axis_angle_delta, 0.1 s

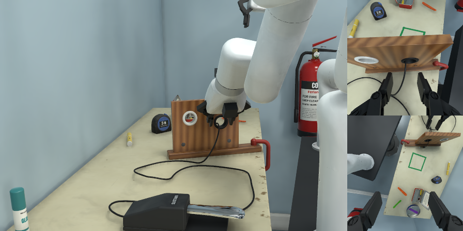R 302 -270 374, 7 23 -97, 88 44 17, 89. L 365 51 127, 30 -63 -72, -90 -44 0, 50. Camera 121 1081 373, 34 -91 -22, -94 -34 -4

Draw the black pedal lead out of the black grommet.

right position: 0.0 0.0 0.0
left position: 0.6 -1.3 -1.8; rotation: 0.05 -0.04 1.00 2.4
